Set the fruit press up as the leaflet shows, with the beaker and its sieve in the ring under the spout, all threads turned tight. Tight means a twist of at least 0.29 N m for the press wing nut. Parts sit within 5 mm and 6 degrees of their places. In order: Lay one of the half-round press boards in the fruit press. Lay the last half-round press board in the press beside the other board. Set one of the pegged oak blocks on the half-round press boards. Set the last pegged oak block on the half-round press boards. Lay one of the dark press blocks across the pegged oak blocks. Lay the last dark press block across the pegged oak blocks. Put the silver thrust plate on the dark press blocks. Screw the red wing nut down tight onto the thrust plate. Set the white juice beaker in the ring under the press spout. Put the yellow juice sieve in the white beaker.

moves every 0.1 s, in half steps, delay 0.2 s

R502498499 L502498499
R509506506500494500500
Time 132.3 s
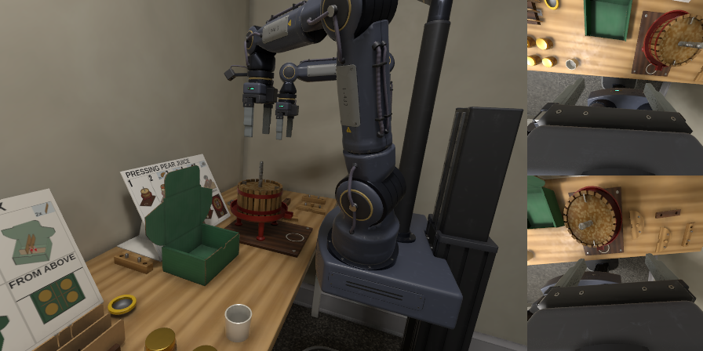C514 R522531513500600500538500593110e600463508 L498522439500600500538500593110e536462370

R517518520500486500500
R530538535500478500500
R543560548500468500500
R549578559500460500500
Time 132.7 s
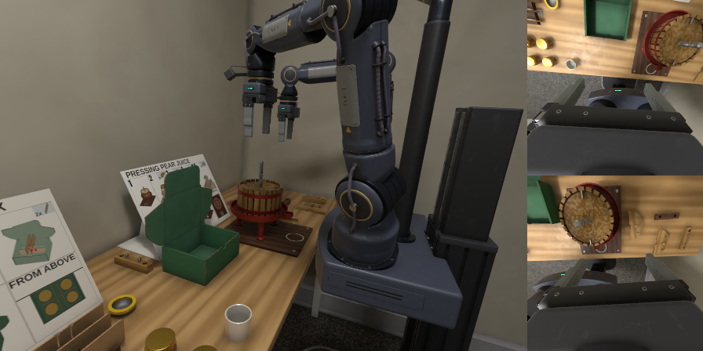C514 R526535518500600500528500596110e602463507 L498522439500600500538500593110e536462370

R553588564501456502500
R552588562501456502500 L502500499
R554590563500454500460
R554590563500452500460
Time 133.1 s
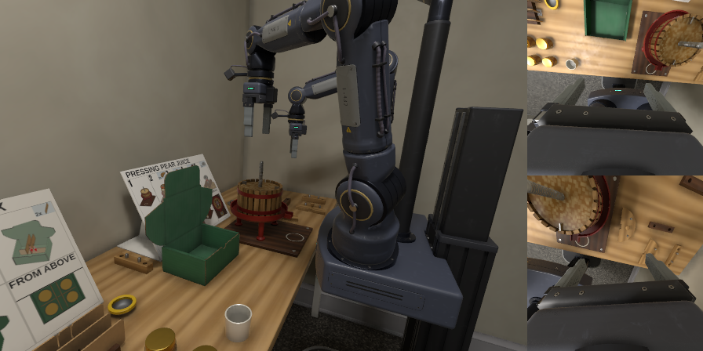C514 R537554531500600500497500600110e604463507 L498522439500600500538500593110e536462370

R555590564503448501460
R553586564503446501500
R555586567500442500460
R554582565500442500460
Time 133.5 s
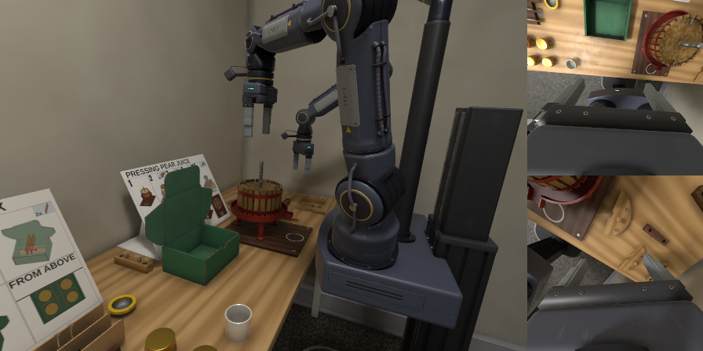C514 R549575546500600500459500591089e599465513 L498522439500600500538500593110e536462370

R553580564503444501460
R551578560503448501500
R545576555501452502500
R539574546500458500500
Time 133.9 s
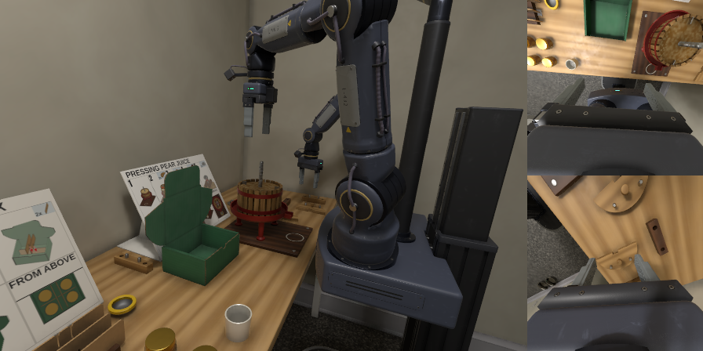C514 R560593560500600499425500566058e593472526 L498522439500600500538500593110e536462370

R529566534502468499500
R517554522503480501500
R509540511501490502500
R505524504500494500500
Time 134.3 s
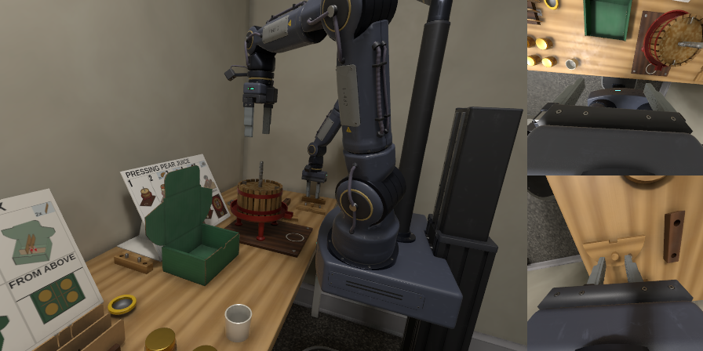C514 R567608568500600499411500545035e592482538 L498522439500600500538500593110e536462370

R503508501502498499500
hold
hold
hold
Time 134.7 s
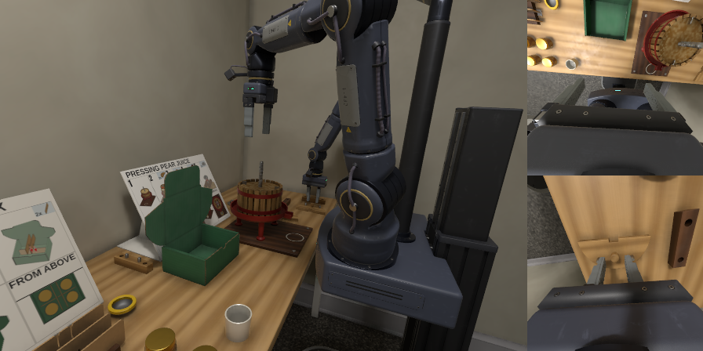C514 R568612569500600500410500543035e591484540 L498522439500600500538500593110e536462370

hold
R502496496
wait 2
R501500497
R501512497
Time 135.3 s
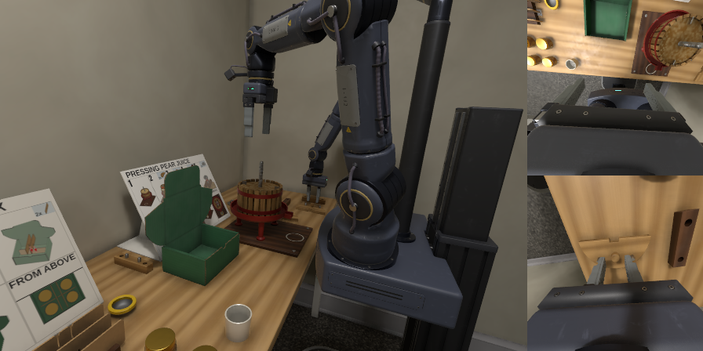C514 R568611569500600500410500543035e591484539 L498522439500600500538500593110e536462370

R501524497
R501528497501500502500
R501524497501500502466
R501514497
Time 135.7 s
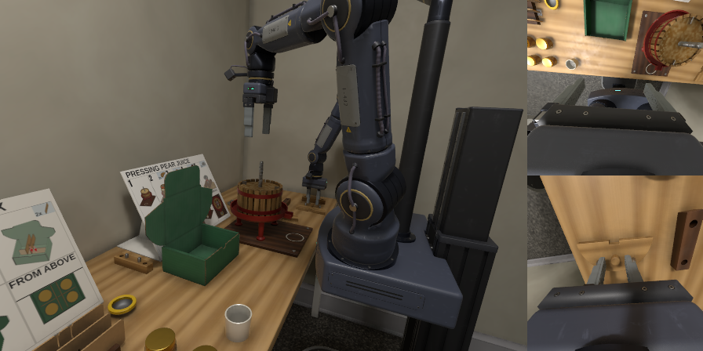C514 R568616568500600500410500543035e590487542 L498522439500600500538500593110e536462370

hold
R502500499
hold
hold
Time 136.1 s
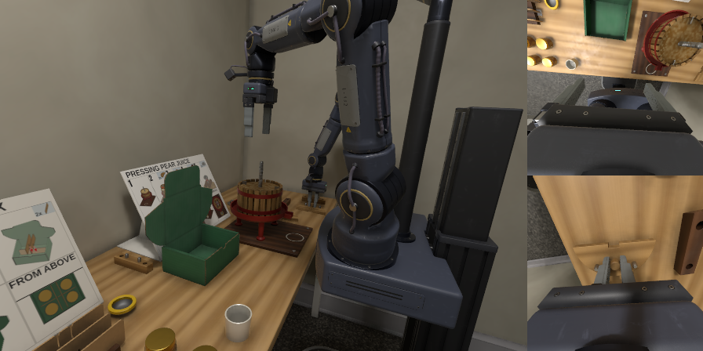C514 R568618568500600500410500543017e589488543 L498522439500600500538500593110e536462370

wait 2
R491478489
R477456479
R458436465
R446424454500498500500
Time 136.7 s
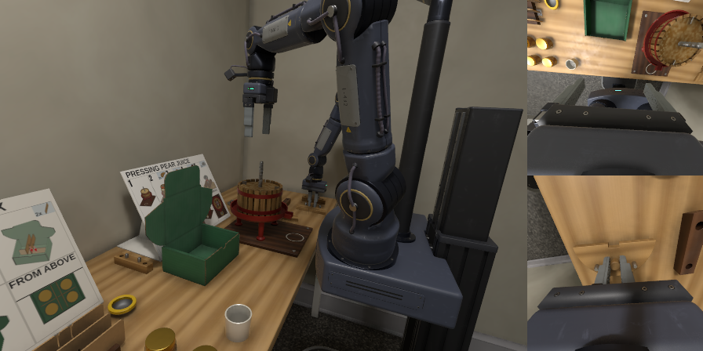C514 R566615567500600500410500543017e589485540 L498522439500600500538500593110e536462370

R435416444
R433416441
R431416440
R432418442498498501500
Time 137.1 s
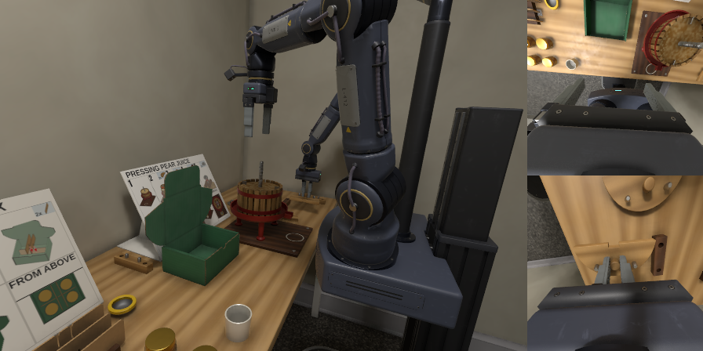C514 R553599557500600501410499543017e588474528 L498522439500600500538500593110e536462370

R431416440
R431416437500496500500
R431418437
R428422437500496500500
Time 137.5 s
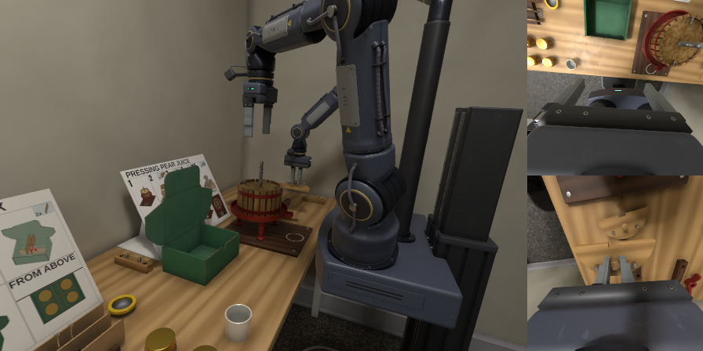C514 R538581544499600500409499542017e590468519 L498522439500600500538500593110e536462370

R428434432
R427448428497498499500
R430470421497498499500
R440490422500498500500
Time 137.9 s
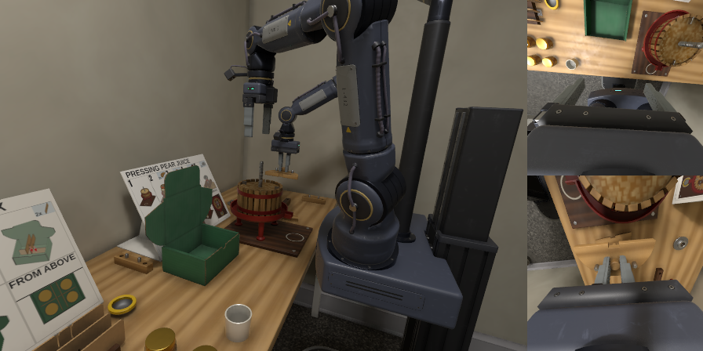C514 R522565530500600500408500539017e587467516 L498522439500600500538500593110e536462370

R452502429
R461510439
R474518460
R485518476498498501500
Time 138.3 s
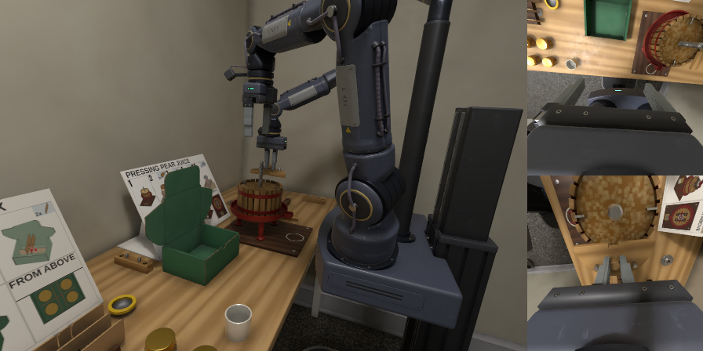C514 R509563515501600500408500538017e577468515 L498522439500600500538500593110e536462370

R496510491
hold
hold
hold
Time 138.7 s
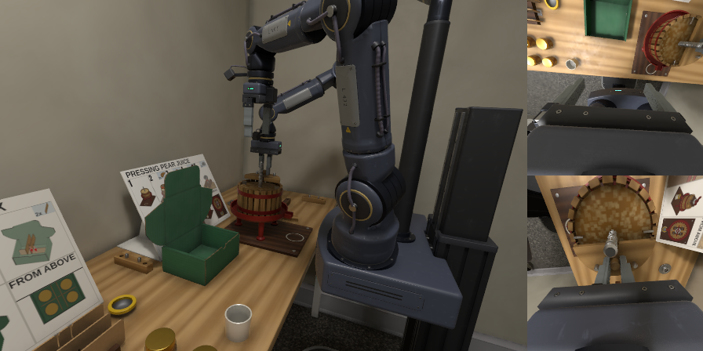C514 R506567510500600499407500538017e574469515 L498522439500600500538500593110e536462370

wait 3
R501500497
R500504493
R499506491
R499506491
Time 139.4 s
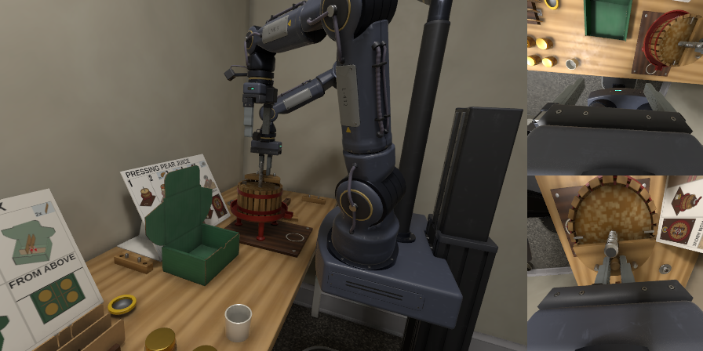C514 R506567510500600499407500537017e573469515 L498522439500600500538500593110e536462370

R501506494
R501508497
R502510499
R502510499
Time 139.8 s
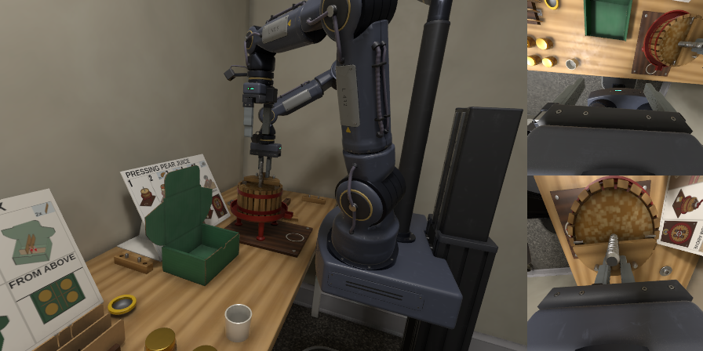C514 R505569509500600499407500538017e572470515 L498522439500600500538500593110e536462370

R502508499
R502508499
R501510497
R501508497
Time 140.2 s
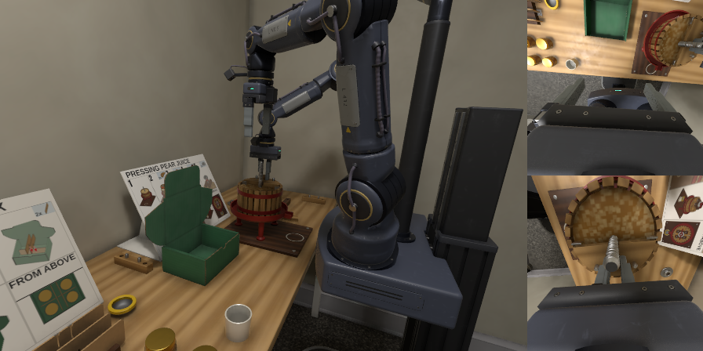C514 R505572508500600499407500537017e571470515 L498522439500600500538500593110e536462370

R502498499
hold
hold
hold
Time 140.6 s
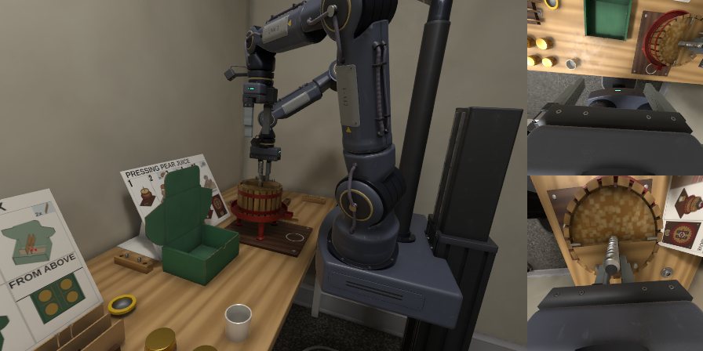C514 R505572508500600500407500537017e571471515 L498522439500600500538500593110e536462370

hold
hold
R502498499500500500511
hold
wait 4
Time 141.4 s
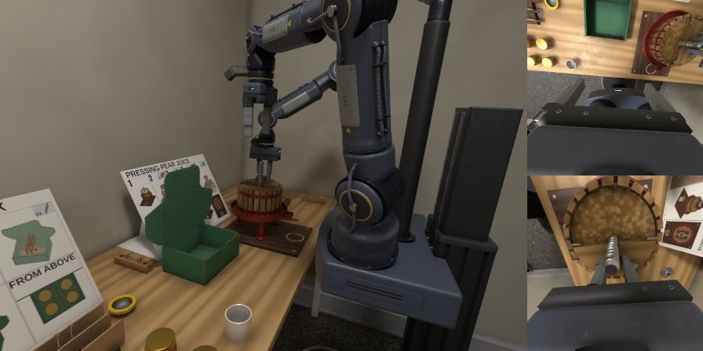C514 R505572508500600499407500537028e571470515 L498522439500600500538500593110e536462370

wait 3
R502494499
R504474502
R505454508
R511456524501498502500
R519474540500496500500
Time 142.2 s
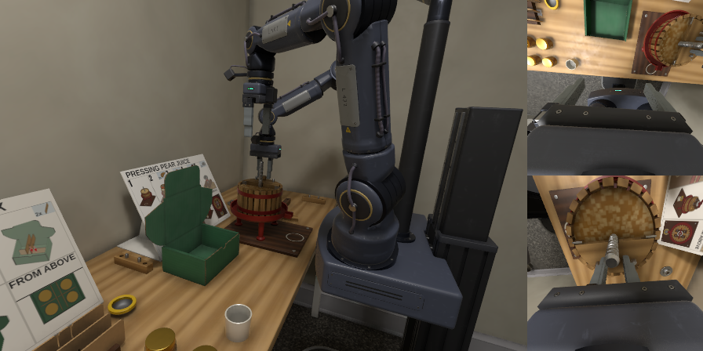C514 R506567509500600500407500537028e574469515 L498522439500600500538500593110e536462370

R531508563500492500500
R542538580502490499500
R554560580502490499500
R556574569500492500507
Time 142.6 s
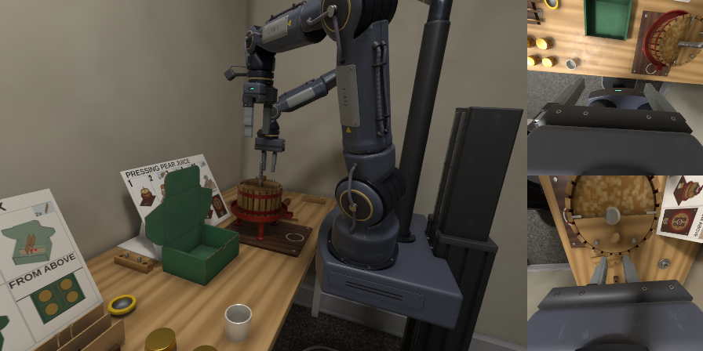C514 R512568523500600500405500532028e579469517 L498522439500600500538500593110e536462370

R558582560
R554586551501498502500
R546592539501496502500
R537596531
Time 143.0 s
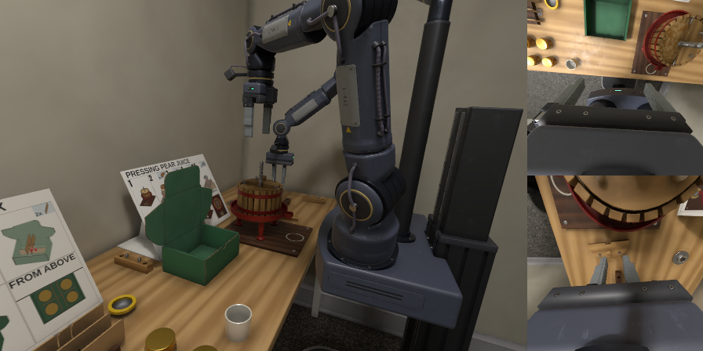C514 R524586536500600500404500529035e579473524 L498522439500600500538500593110e536462370

R525588520
R516576511
R509562503
R503542501
